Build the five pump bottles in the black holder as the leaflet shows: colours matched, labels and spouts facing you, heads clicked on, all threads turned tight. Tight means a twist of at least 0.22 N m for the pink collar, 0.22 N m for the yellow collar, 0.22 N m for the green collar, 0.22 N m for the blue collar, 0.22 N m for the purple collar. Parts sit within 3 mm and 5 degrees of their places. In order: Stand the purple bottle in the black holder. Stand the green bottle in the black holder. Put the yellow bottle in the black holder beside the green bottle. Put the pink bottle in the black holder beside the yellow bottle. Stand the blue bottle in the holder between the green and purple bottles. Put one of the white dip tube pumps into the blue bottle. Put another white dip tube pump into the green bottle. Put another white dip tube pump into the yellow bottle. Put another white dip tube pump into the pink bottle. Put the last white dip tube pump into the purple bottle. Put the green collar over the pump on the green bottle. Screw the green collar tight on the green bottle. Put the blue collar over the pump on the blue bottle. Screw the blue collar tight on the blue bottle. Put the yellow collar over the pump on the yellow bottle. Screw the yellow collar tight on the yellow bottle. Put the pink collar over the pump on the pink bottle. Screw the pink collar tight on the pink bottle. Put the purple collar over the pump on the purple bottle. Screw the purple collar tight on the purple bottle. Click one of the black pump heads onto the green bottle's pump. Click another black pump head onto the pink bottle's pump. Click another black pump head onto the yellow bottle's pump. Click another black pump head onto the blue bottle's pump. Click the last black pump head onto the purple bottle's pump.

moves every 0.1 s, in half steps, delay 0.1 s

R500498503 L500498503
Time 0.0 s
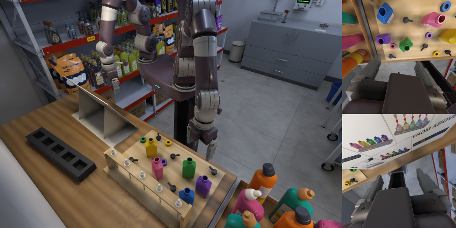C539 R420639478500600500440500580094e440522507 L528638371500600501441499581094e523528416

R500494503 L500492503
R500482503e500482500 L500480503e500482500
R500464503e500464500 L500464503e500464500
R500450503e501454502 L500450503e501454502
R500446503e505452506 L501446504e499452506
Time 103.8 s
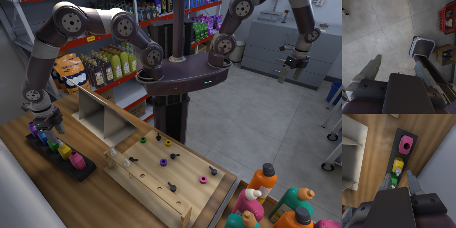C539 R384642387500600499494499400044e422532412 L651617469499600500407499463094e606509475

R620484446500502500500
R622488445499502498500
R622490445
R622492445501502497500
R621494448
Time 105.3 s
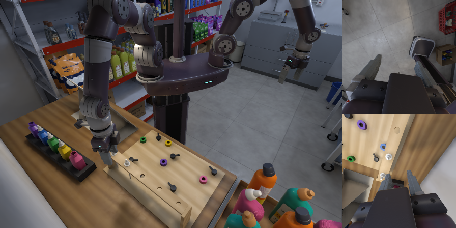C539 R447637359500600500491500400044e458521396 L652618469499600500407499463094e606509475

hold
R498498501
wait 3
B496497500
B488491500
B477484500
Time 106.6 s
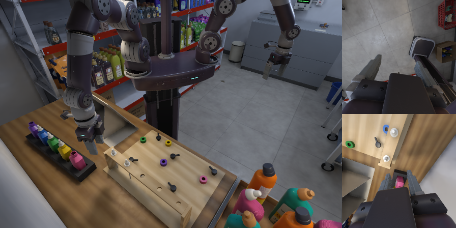C539 R428637372500600499490500400044e439521408 L633618481499600500407499463094e586508488

B447462500
B449464499
B453467499
B459472500
B467477500
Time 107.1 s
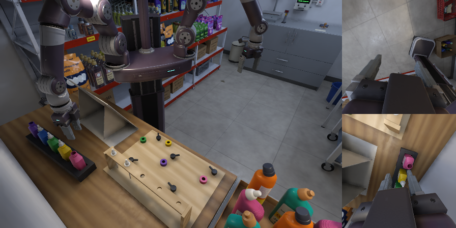C539 R399637390500600500490500400044e411521426 L605617499499600500407499463094e559509505

B477484500
B488491500
hold
hold
hold
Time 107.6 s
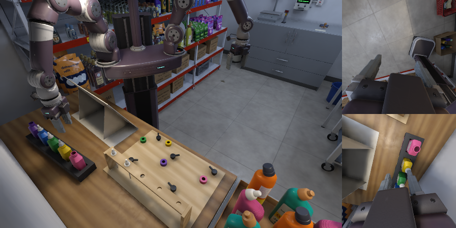C539 R388637398500600499490499400044e400521433 L594617506499600500407499463094e548509512

hold
hold
hold
hold
hold
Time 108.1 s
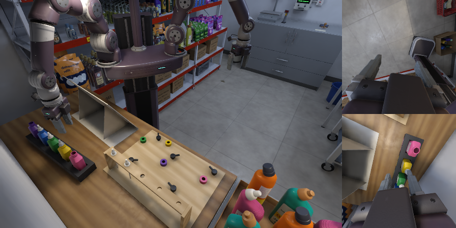C539 R389637397500600500490500400044e401521433 L594618506499600500407499463094e548509512

hold
R521500491
R545500480
R578500466500502500500
R602502455
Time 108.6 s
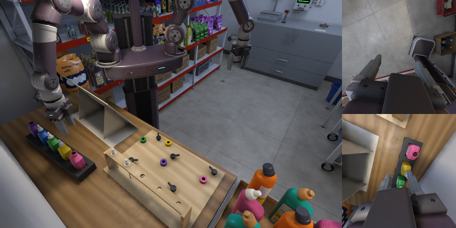C539 R394637395500600500490500400044e403522432 L594618506499600500407499463094e548509512

R616504448500502500500
R620506446
R618508447499502498500
R616508448
R618510447
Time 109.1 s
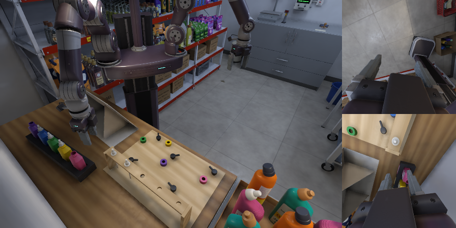C539 R424639382499600500489500401044e421527425 L595618505499600500407499463094e548509512

R618514447499502498500
R610520449
R595526455
R566542469
R535558484
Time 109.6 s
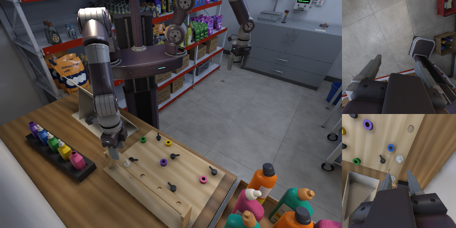C539 R453643369499600501487500401044e438539417 L595618506499600500407499463094e548509512

R513558494
R502544499
R497524499
hold
hold
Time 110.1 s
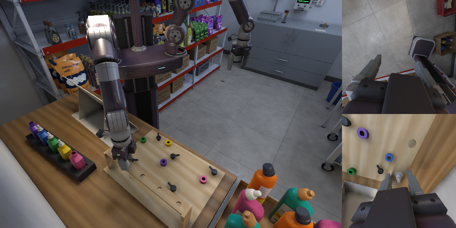C539 R458656366499600500487500401044e441550414 L595618506499600500407499463094e548509512

hold
hold
R497500502500500500460
R497500502500500500460
R498498501500500500470
hold
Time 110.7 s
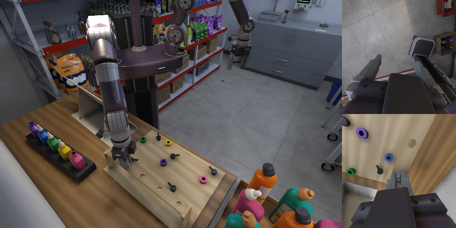C539 R458656366500600500487500401014e441550414 L595618506499600500407499463094e548509512

R498488501
R498470501
R498440501
R498410501
R498392501
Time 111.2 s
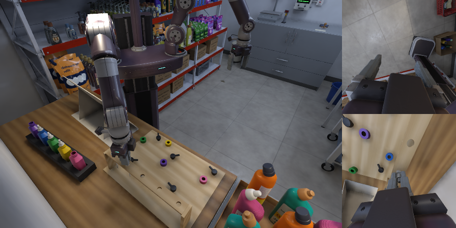C539 R458650366500600499487499401013e441545415 L595618505499600500407499463094e548509512

R497390502
R484406505
R463428510
R429454515502498499500
R393474522
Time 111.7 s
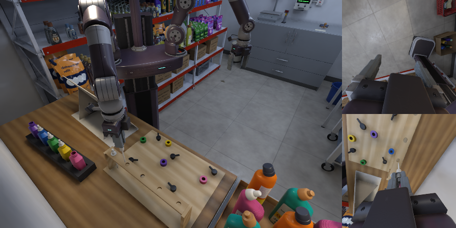C539 R456625367500600499488499401013e437529422 L595618506499600500407499463094e548509512

R367486527502498499500
R359492530501496502500
R359494530501496502500
R360492531501496502500
R368496529501496502500
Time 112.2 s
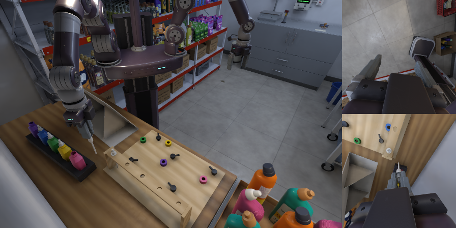C539 R423621373501600499490499400013e420521427 L594618506499600500407499463094e548509512

R383504526501496502500
R413516521
R451528513
R480528506
hold
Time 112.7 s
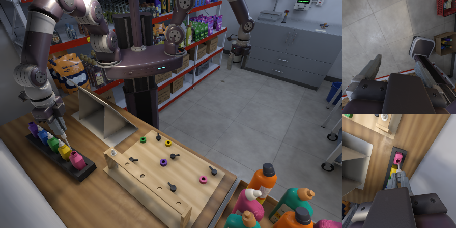C539 R398624377501600500493500400013e407521429 L594618506499600500407499463094e548509512

R498502501
hold
hold
hold
hold
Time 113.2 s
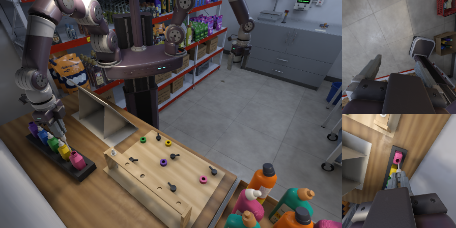C539 R397626377500600500493500400013e406522428 L594618506499600500407499463094e548509512

hold
hold
R503522505
R508550509
R505580508
R501596502
